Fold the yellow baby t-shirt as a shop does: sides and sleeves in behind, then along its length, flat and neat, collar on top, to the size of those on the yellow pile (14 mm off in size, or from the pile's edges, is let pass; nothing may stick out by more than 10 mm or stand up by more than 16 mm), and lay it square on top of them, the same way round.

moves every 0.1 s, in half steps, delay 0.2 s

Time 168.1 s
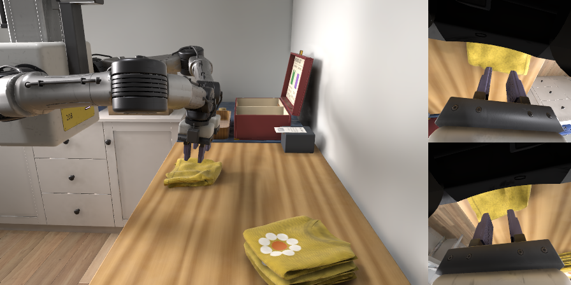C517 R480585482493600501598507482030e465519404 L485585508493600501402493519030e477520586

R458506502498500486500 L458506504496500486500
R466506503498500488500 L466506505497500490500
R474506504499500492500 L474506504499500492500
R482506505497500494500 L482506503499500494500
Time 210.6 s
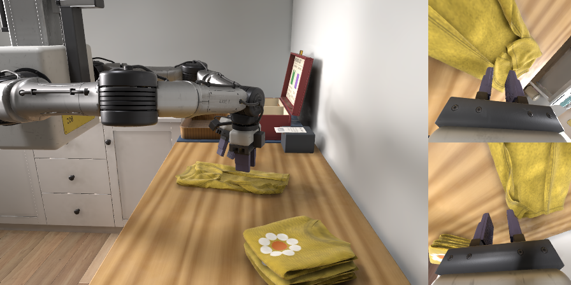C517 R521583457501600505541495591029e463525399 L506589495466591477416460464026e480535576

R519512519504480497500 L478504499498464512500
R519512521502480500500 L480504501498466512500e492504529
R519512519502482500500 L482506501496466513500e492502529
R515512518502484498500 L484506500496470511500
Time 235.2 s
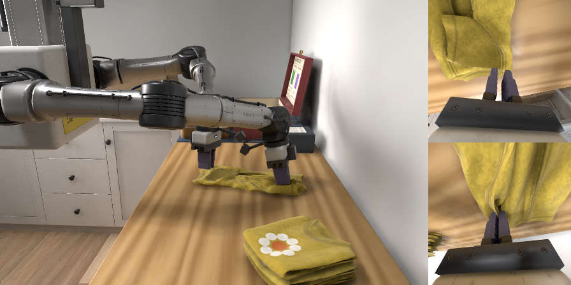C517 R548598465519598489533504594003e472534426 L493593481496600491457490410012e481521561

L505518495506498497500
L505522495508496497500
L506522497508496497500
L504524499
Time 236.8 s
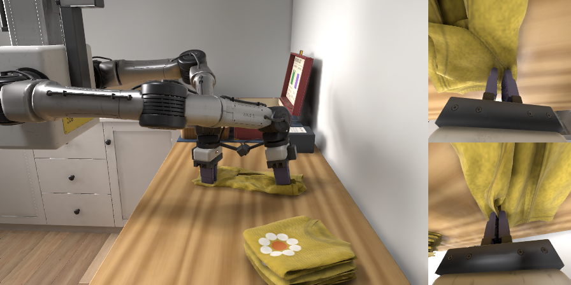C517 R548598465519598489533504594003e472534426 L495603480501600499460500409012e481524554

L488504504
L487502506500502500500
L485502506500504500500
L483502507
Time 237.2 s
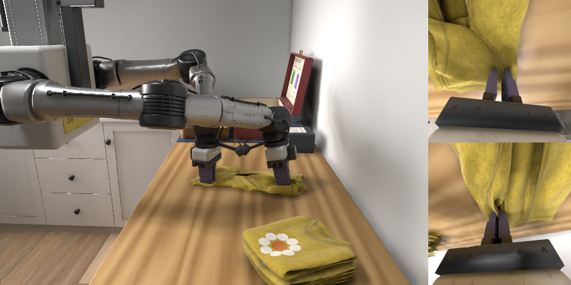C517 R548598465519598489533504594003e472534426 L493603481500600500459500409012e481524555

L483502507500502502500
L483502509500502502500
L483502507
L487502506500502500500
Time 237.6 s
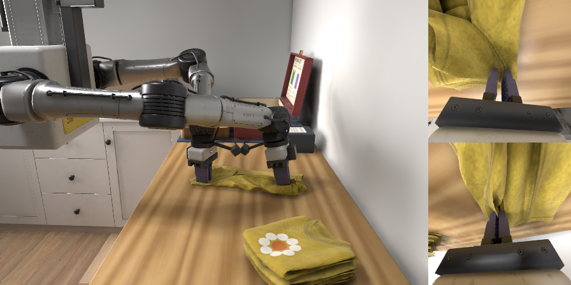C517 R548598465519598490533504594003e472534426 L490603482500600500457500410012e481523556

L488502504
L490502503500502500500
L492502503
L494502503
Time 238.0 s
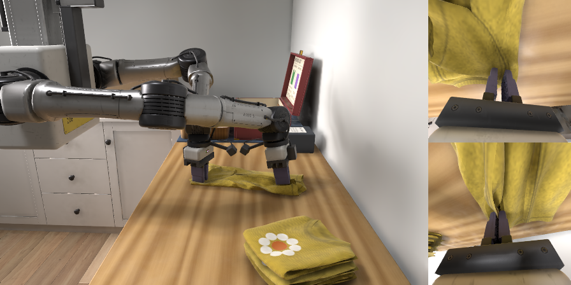C517 R548598465519598490533504594003e472534426 L488603483500600500456500410012e481523557

hold
L496500501
hold
hold
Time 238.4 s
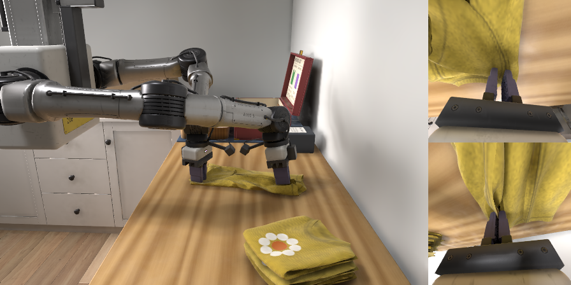C517 R548598465519598490533504594003e472534426 L487603483500600500455500411012e481523557

L500502500
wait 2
R500502500498502500500
R502504500494502503500
R502508498492502503500
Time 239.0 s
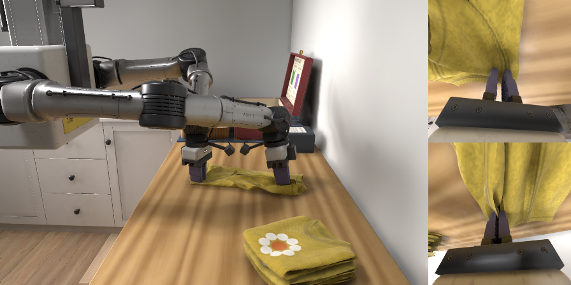C517 R548598465519598489533504594003e472534427 L486603483500600500455500411012e481523557

R502508498490502503500
R502510498490502503500
R504508499490502501500
R504508499492502501500
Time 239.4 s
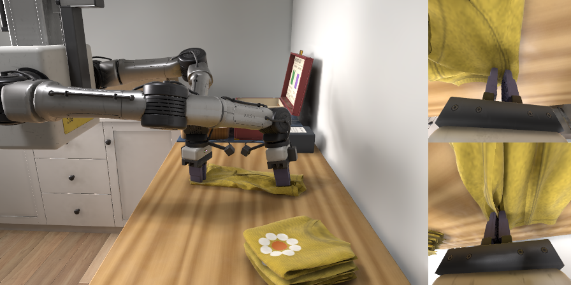C517 R548599464516597484534510593003e473535431 L486603483500600500455500411012e481523557

R502506500
R502506500498502500511
R502502500498500500500
R502500502498500500519
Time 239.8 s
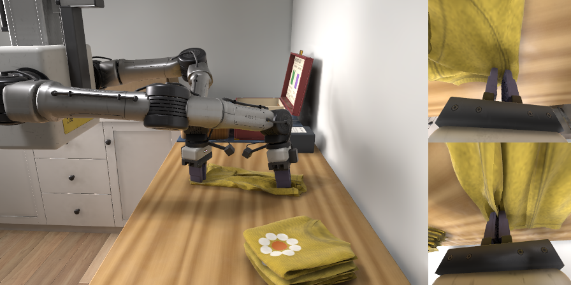C517 R549601464515597479535514593003e473537434 L487603483500600500455500411012e481523557

R503500504
R501502508
R501502510
R503502510
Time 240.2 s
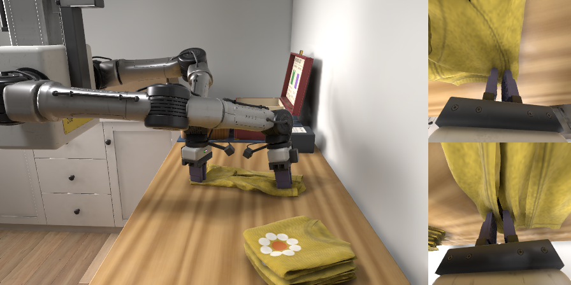C517 R549601465515597478535515592022e473537436 L487603483500600500455500411012e481523557

R503502508
R501502506
hold
hold
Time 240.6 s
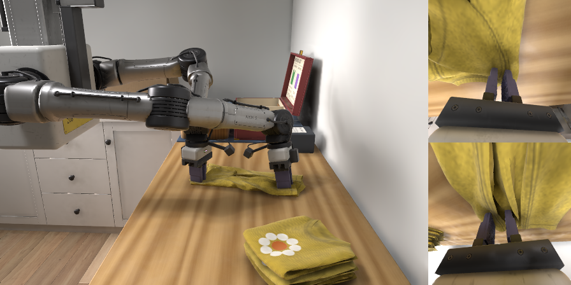C517 R550601467515597478535515592022e473538438 L486603483500600500455500411012e481523557

hold
R500496500 L500500500
R500490500 L500496500500500500503
R500482502 L500492500500500500503
R500476502 L500488500500500500505
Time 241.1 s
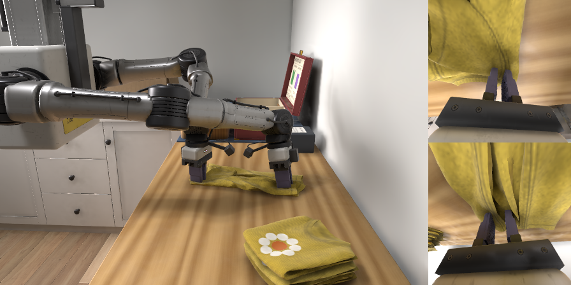C517 R550601467515596478535515592022e473537438 L487603483500600500455500411012e481523558

R500468500 L500482500
R498462500500502500500 L502478502500498500504
R496464501506512499500 L504480501
R494474499510524499500 L504482501500498500508
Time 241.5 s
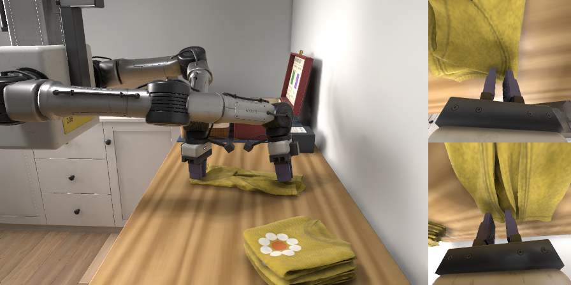C517 R550594467515596478536515592022e473534437 L486600483500600500456500410019e481521558

R489480494512532498500e499482478 L502488502e500494500
R484482490512536498500e498480470 L503492504500498500510e498490502
R480484489512536498500 L505496505500496500500
R478488487514534498503 L505498507500496500511
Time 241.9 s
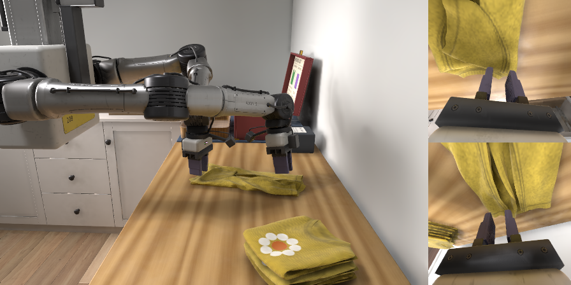C517 R548589466512598483554508584022e473530432 L487597484500600500457500410036e481519559

R476486487514534498500 L505496509500496500500
R476488485512534498500 L508496511500496500512
R478490487512534498500 L510496515500496500500
R478490489514534498500 L510498515500496500512
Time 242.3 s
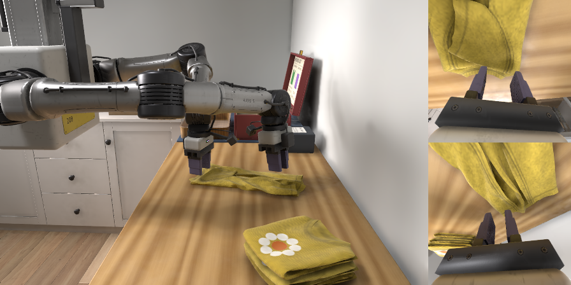C517 R543587463511599489574499568025e471528422 L489596486500600500460500409056e481518561

R478492491514534500500e491488465 L510498515500496500500
R481492495512534500500 L508498513500496500510
R486490498508536499500 L508498513500496500500
R488492498504536501500 L508500511500496500505
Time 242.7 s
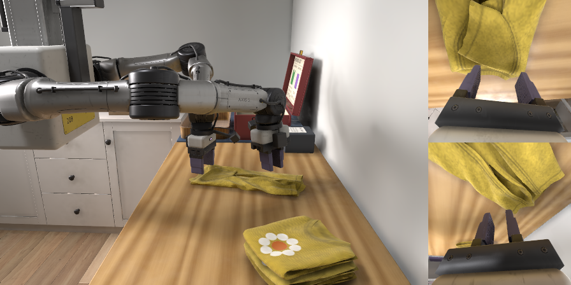C517 R538585462510599496588493547025e469525415 L491595489500600500462500407076e480518564

R488492498504536501500 L505500509500496500500
R488494498504536501500 L505502509500496500500
R488492498502538502500 L505502507
R490494499502538502503 L505504505500496500505
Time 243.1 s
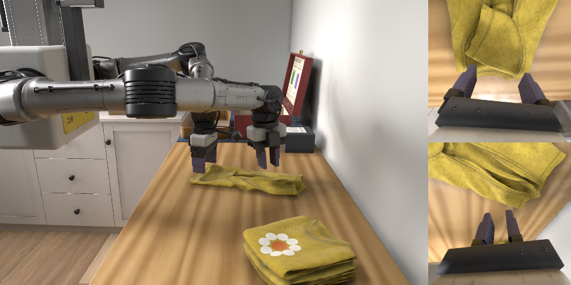C517 R536583461509600497597492522025e468524412 L492596491500600500465500406081e480518566

R490494499504536501500 L505504505
R490494499504536501500e497488494 L503506508500496500500
R490494499504536501500 L503506506
R490494501502534502500 L505506505500498500503
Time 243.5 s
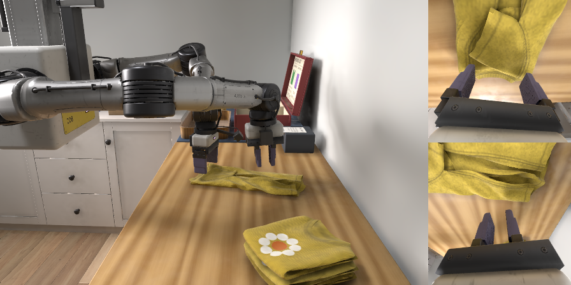C517 R533582461507600497600493495025e468523411 L493596492500600500467500406086e480519567

R492498499502528502500 L505506505500498500500
R494498499502522502500 L503506504
R496498499502516502500 L500504502500498500500
R498500500502510502500
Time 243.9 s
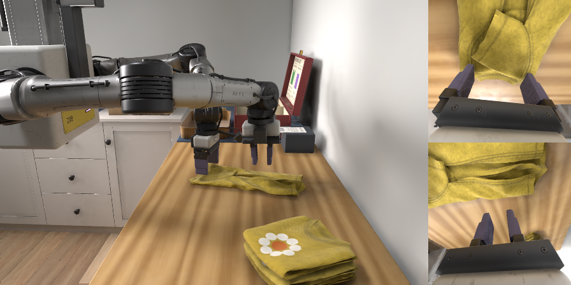C517 R532581461505600498596494474028e467522410 L494598493500600500468500405089e480519567

L500504502
L500506500
L500508500
L500510500
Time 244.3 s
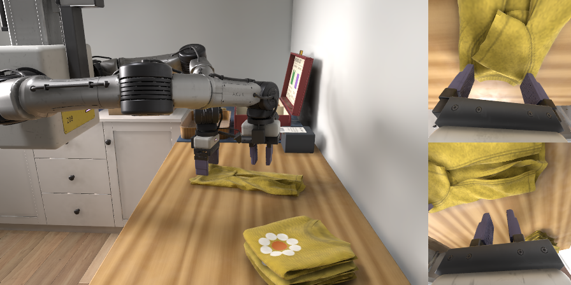C517 R531581461505600499595495469028e467522410 L494598493500600500469500405089e480520567

L500514500
L500516500
L500516500
L500514500
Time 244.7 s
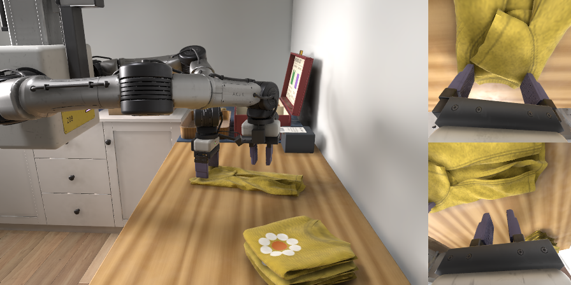C517 R531581461505600499595495469028e467522410 L494601493500600500469500405089e481522567

L500510500
L500506500
hold
hold
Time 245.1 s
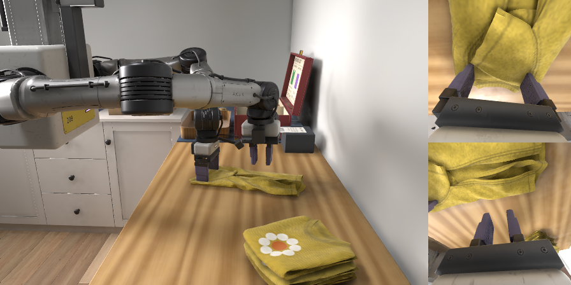C517 R531581461505600498595495470028e467522410 L494603493500600500469500405089e481523567

L498502500
L496502501
L492502501
L490502503e500494498
L486504504
L484502504
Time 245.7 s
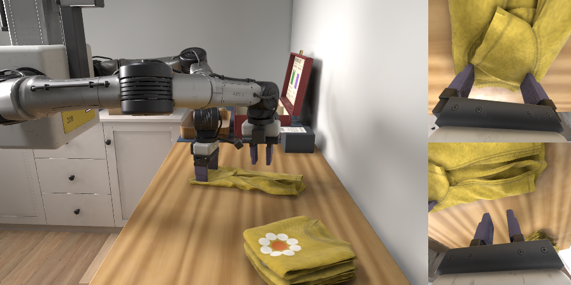C517 R532581461505600498595495470028e467522410 L493603494501600500469500405089e481522567

L481502507
L477502507
L475502510
L473502510
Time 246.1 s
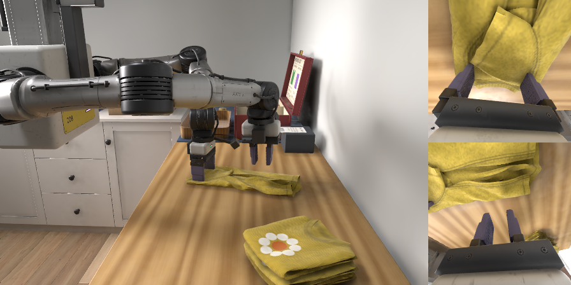C517 R532581461505600499595495470028e467522410 L489603495501600500469500405089e481521568

L469502511
L467502511
L467502511
L469502511
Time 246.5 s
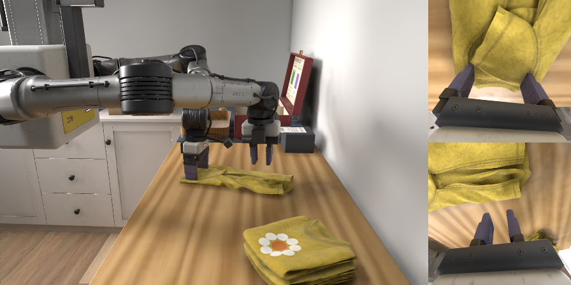C517 R532581461505600499595495470028e467522410 L483603497501600500469500405089e480521570

L469502509e498492502
L471502508
L473502508
L477502509
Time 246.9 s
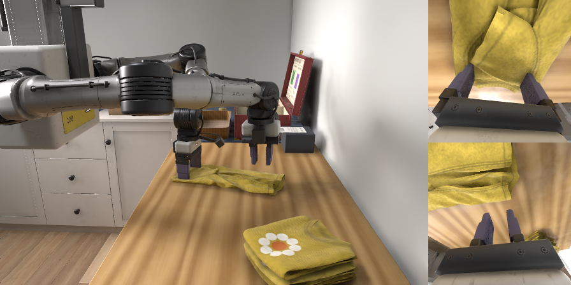C517 R532581461505600499595495470028e467523410 L478603498501600500469500405089e480519571

L481502507
L483502507
L484502504
L488502504
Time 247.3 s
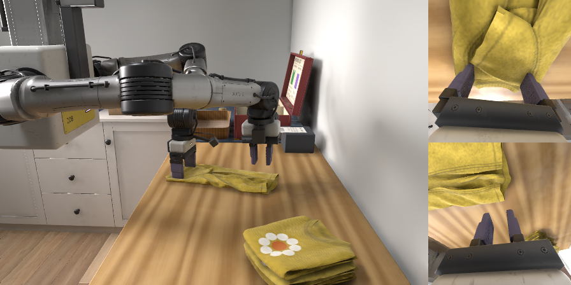C517 R532581461505600499595495470028e467523410 L474603500501600500469500405089e480519572

L492502503
L494502503
hold
L496502501
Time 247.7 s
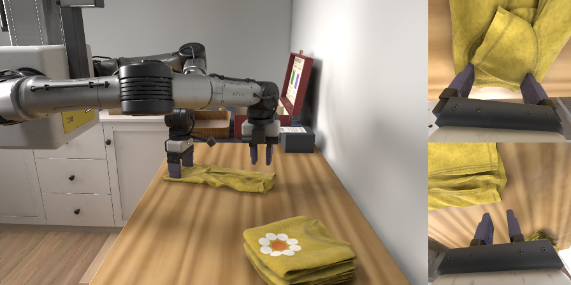C517 R532581461505600498595495470028e467523410 L472603500500600500469500405089e480519572

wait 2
L498498500
L498492500500502502497
L500480500500504500500
L502470500500508500493
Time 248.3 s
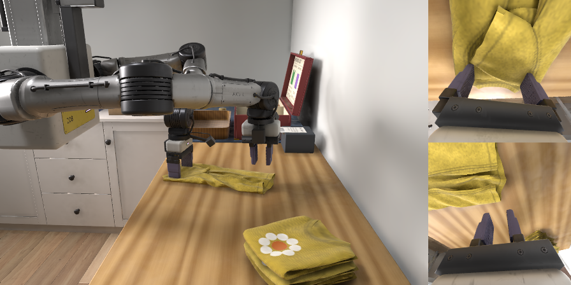C517 R532581461505600498595495470028e467523410 L472603500500600500469500405089e480519573

L502466500500514500500
L504468501500522500495
L509472505500530500500e495480505
L511478506500534500494e495484507
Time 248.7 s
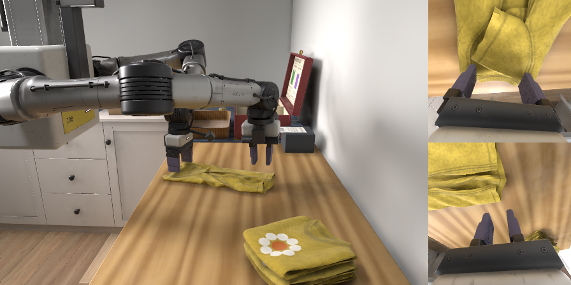C517 R532581461505600499595495470028e467523410 L472597500500600500462500408079e479515574

L515482508500536500500e495490509
R500500500 L520482509500536500494e494490517
L524482513500536500500
L526482514500536500494
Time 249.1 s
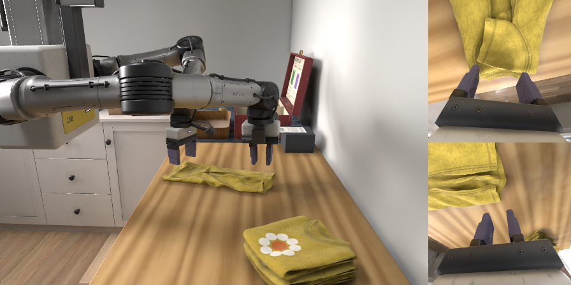C517 R531581461505600498595495470028e467523410 L474592502500600500440500420068e478512577

L526484514500538500500
L528486514500538500493
L528486514500536500500
L528486514500536500495
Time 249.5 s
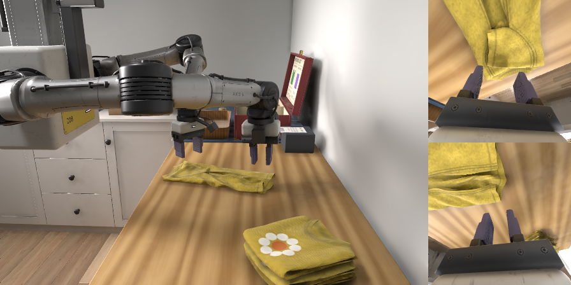C517 R531581461505600499595495470028e467523410 L480589505500600499421500439056e476511581

L528486512502536500500
L528488510502536500496e497494508
L526490510500536500500e497494507
L526490510500538500495
